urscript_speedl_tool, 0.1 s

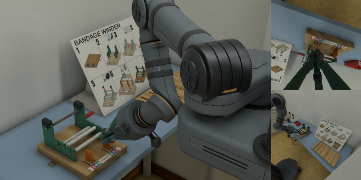R -91 696 929, -57 69 45, 15 63 -76, 6. Base. Camera 766, 0 49 87, 100 0 0

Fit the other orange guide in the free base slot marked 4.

speedl(in_tool([0.004, 0.005, 0.005, 0.00, 0.00, 0.00]), a=5)
rq_move(254)
set_base([0.000, 0.000, 0.00])
